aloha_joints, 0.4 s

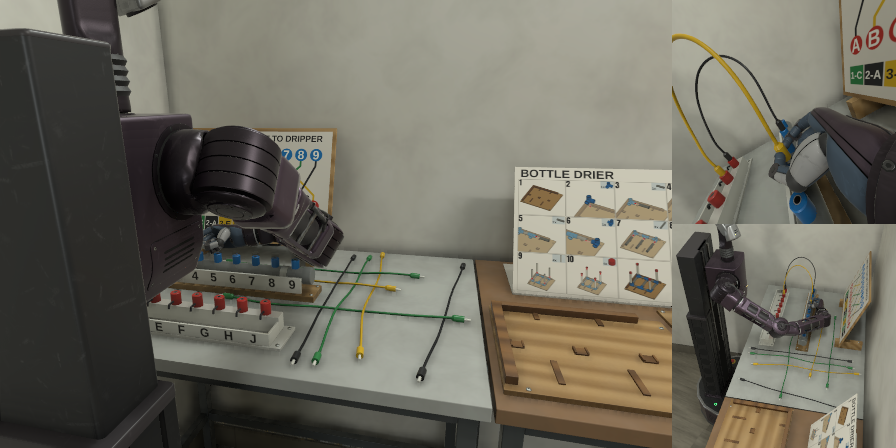R joints 55 8 -65 55 132 -68 -15, 449 148 98, -80 52 -29, 52 85 7, 2, tips 16 28 90, 15 48 92, 6 38 53, -8 36 47, -18 35 43. Torso joints 629. Base. Camera -414 -404 420, 93 23 -27, 24 -97 -1
[0.969, 0.137, -1.130, 0.952, 2.307, -1.187, -0.267, 0.03, 0.016, 0.028, 0.090, 0.015, 0.048, 0.092, 0.006, 0.038, 0.053, -0.008, 0.036, 0.047, -0.018, 0.035, 0.043, 0.629, 0.000, 0.000, 0.000]

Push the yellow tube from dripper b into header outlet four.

[0.966, 0.138, -1.131, 0.948, 2.305, -1.188, -0.269, 0.00, 0.016, 0.041, 0.083, 0.017, 0.035, 0.084, 0.006, 0.038, 0.053, -0.008, 0.036, 0.047, -0.018, 0.035, 0.042, 0.629, 0.000, 0.000, 0.000]
